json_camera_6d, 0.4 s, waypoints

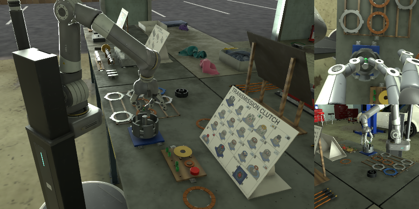R -63 8 1308, -9 70 71, 96 -13 25, 7, tips 0 -18 175, 30 95 176, 0 13 178, -30 98 175. Base. Camera 1601, 0 -89 -45
{"arm": {"position": [-0.063, 0.008, 1.308], "rotation": [-0.265, -0.706, 0.657, 0.960, -0.128, 0.250], "gripper": 0.007, "thumb": [0.000, -0.018, 0.175], "index": [0.030, 0.095, 0.176], "middle": [0.000, 0.013, 0.178], "ring": [-0.030, 0.098, 0.175]}, "base": [0.000, 0.000, 0.000]}

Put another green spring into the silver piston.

{"arm": {"position": [-0.067, 0.048, 1.337], "rotation": [-0.264, -0.712, 0.651, 0.959, -0.125, 0.253], "gripper": 0.000, "thumb": [0.000, -0.011, 0.173], "index": [0.030, 0.095, 0.176], "middle": [0.000, 0.002, 0.173], "ring": [-0.030, 0.098, 0.175]}, "base": [0.000, 0.000, 0.000]}
